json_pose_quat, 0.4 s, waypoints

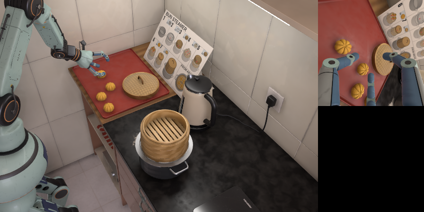R 479 285 117, 74 -3 -67, 31 -87 38, 65, tips 0 -40 146, 35 20 147, -35 20 147. Base. Camera 38 -1018 1159, 36 61 -70, 86 -51 0
{"arm": {"position": [0.479, 0.285, 0.117], "rotation": [0.117, 0.887, 0.224, 0.386], "gripper": 0.065, "thumb": [0.000, -0.040, 0.146], "index": [0.035, 0.020, 0.147], "middle": [-0.035, 0.020, 0.147]}, "base": [0.000, 0.000, 0.000]}

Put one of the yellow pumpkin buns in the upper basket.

{"arm": {"position": [0.484, 0.348, 0.085], "rotation": [0.082, 0.866, 0.283, 0.405], "thumb": [0.000, -0.041, 0.146]}}
